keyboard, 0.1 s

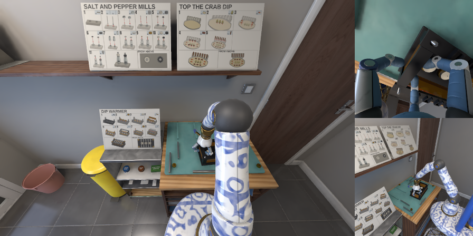R 169 683 460, 1 100 0, 99 -1 11, 39, tips 0 -29 133, 22 15 132, -22 15 131. Base. Camera 755, 0 65 76, 100 0 0

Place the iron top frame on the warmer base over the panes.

> r4 z12 middle -1 1 1
